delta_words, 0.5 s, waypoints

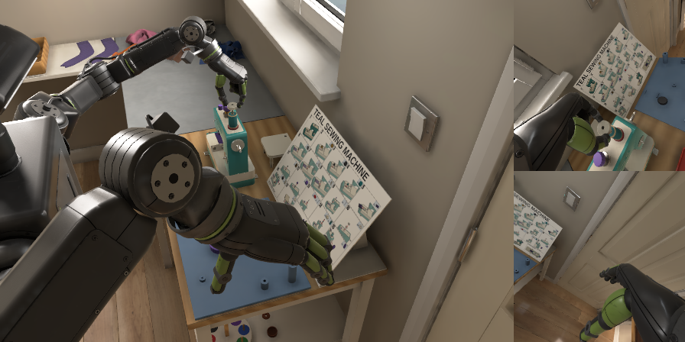R 7 419 314, 0 100 0, 96 0 29, 96, tips 15 -12 123, 21 106 124, 4 106 125, -13 107 122, -28 104 102. L -75 641 1065, -1 100 -1, -97 -1 22, 14, tips 15 -25 124, 16 -64 126, 7 -45 63, -10 -43 56, -22 -42 50. Base. Camera 930, -1 64 77, 100 1 0

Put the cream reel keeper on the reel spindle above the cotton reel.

R right 0 L down 5 tipaway 0 close 14t501485496i502515495m500500500r500501500l500500500 B500500500
